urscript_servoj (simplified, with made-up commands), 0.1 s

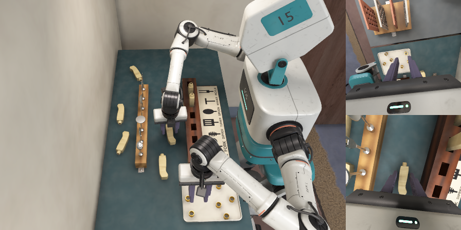R joints 107 10 -111 95 -78 84 -15, 423 -60 18, 2 -23 -97, -100 -9 0, 44. L joints 148 72 -124 119 -65 102 -46, 341 340 179, 0 0 -100, 100 0 0, 32. Torso joints 255. Base. Camera 438 804 1106, -2 -66 -75, -100 3 0
right: servoj([1.8656, 0.1757, -1.9430, 1.6632, -1.3565, 1.4674, -0.2643])
right: rq_move(166)
left: servoj([2.5883, 1.2524, -2.1678, 2.0720, -1.1357, 1.7721, -0.8008])
left: rq_move(191)
set_torso([0.255])
set_base([0.000, 0.000, 0.0000])

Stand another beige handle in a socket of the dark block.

right: servoj([1.8272, 0.4447, -1.8791, 1.8016, -1.3522, 1.2765, -0.3750])
set_base([0.000, 0.000, -0.0001])
